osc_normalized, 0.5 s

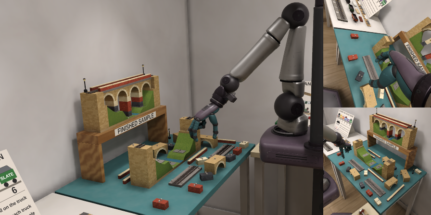R 357 170 184, 0 0 -100, 79 61 0, 63, tips 15 8 124, 24 85 125, 6 86 125, -10 40 66, -22 39 60. Camera -161 1477 643, 46 -86 -23, -88 -46 -6

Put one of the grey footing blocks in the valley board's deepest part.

[-0.005, 0.002, -0.281, 0.000, 0.000, 0.000, -0.31, 0.000, 0.000, 0.000, 0.000, 0.000, 0.000, 0.000, 0.000, 0.000, 0.000, 0.000, 0.000, 0.000, 0.000, 0.000]
